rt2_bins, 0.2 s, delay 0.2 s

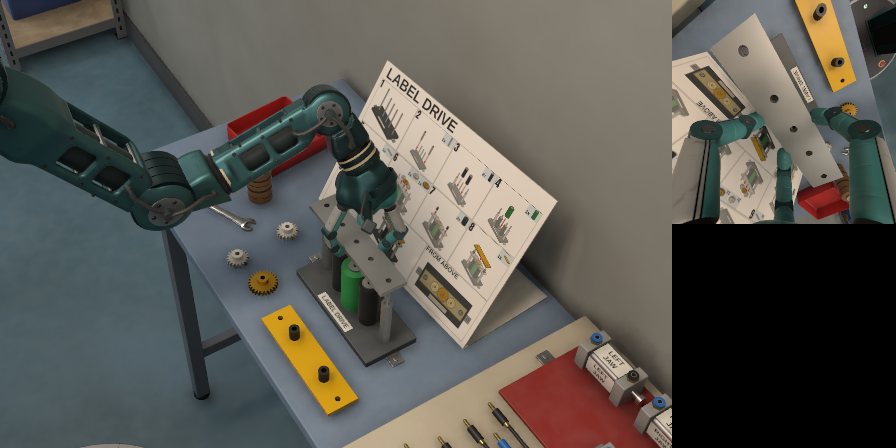R 556 -146 171, -2 -1 -100, -44 90 0, 57, tips 0 -34 151, 37 21 153, -29 17 151. Base. Camera -37 -922 1263, 39 56 -74, 82 -57 1

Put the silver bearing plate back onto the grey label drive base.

0 128 128 125 128 128 128 183 128 128 128 128 128 128 128 128 128 128 128 128
